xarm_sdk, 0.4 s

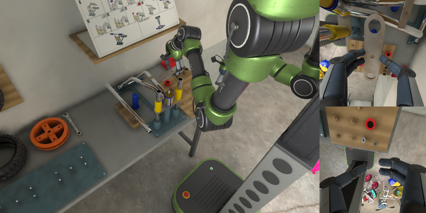R 309 -179 143, 0 0 -100, 18 -98 0, 25, tips 0 -22 130, 12 20 131, -12 20 131. L 483 8 224, -2 2 -100, 100 -5 -2, 31, tips 0 24 145, 12 -24 147, -12 -25 146. Base. Camera -62 656 960, 44 -46 -77, -69 -72 4
right.set_servo_cartesian([309.4, -179.4, 143.2, 179.9, 0.2, 10.1])
right.set_gripper_position(166)
right.move_thumb(0.0, -21.6, 129.6)
right.move_index(11.5, 20.4, 130.7)
right.move_middle(-11.5, 20.0, 130.7)
left.set_servo_cartesian([483.3, 8.4, 224.0, -178.8, -0.9, 86.8])
left.set_gripper_position(212)
left.move_thumb(0.0, 23.9, 145.1)
left.move_index(11.5, -24.3, 146.8)
left.move_middle(-11.5, -25.0, 146.3)
base.move(0.0, 0.0, 0.0)

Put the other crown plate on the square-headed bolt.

right.set_servo_cartesian([309.2, -179.4, 143.3, 179.9, 0.2, 10.1])
right.set_gripper_position(165)
right.move_thumb(0.0, -21.5, 129.7)
right.move_index(11.5, 20.5, 130.9)
right.move_middle(-11.5, 19.9, 130.8)
left.set_servo_cartesian([431.2, 80.2, 294.1, -179.0, -0.6, 85.2])
left.set_gripper_position(113)
left.move_thumb(0.0, 11.6, 141.2)
left.move_index(11.5, -13.4, 143.9)
left.move_middle(-11.5, -14.5, 143.5)
base.move(0.1, -0.2, 0.0)
